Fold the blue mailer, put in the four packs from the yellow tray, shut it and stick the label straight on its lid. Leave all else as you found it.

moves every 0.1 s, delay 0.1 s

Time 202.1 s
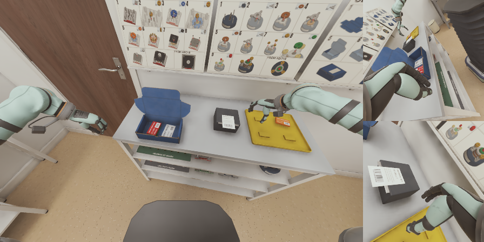C549 R591605350499600499471501596063t513501605i518577605m503577605e628551262 L414601325500600500402500479002t513468604i518453606m503453605e367565255 E500545

R545499509500518499500
R545500509500518499500
R545499509500518499500
R545499509500518499500
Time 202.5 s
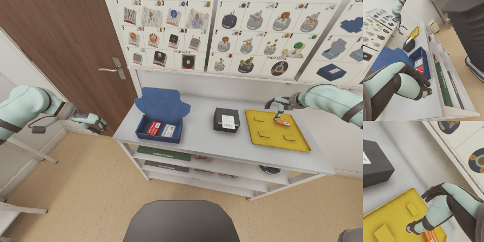C549 R611605355499600500499500600063t513501605i518577605m503577605e629550260 L414601325500600500402500479002t513468604i518453606m503453605e367565255 E500545

R545499509500518499500
R545499510501518499500
R542506509501517499500
R537519508500515499500
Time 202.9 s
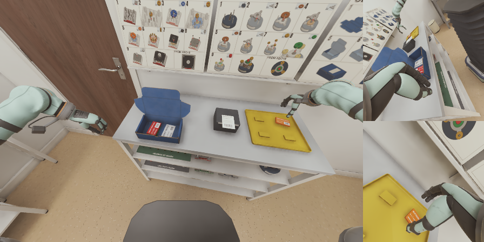C549 R632605359499600500526501596063t513501605i518577605m503577605e628552263 L414601325500600500402500479002t513468604i518453606m503453605e367565255 E500545

R526527506500511499500
R512529502
R502522500
R499510499501501499500
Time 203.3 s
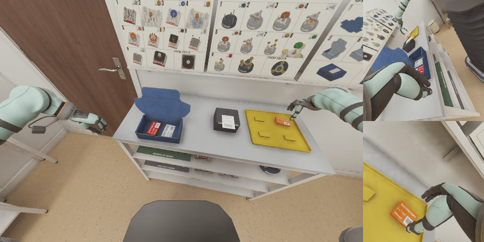C549 R644616362499600499542501591063t513501605i518577605m503577605e625559268 L414601325500600500402500479002t513468604i518453606m503453605e367565255 E500545

hold
hold
hold
hold
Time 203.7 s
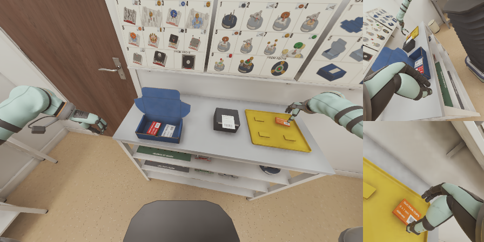C549 R644618362500600500542500591063t513501605i518577605m503577605e624560268 L414601325500600500402500479002t513468604i518453606m503453605e367565255 E500545

hold
R499498499
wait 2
R500505500t500499500i500502500m500501500
R500512500
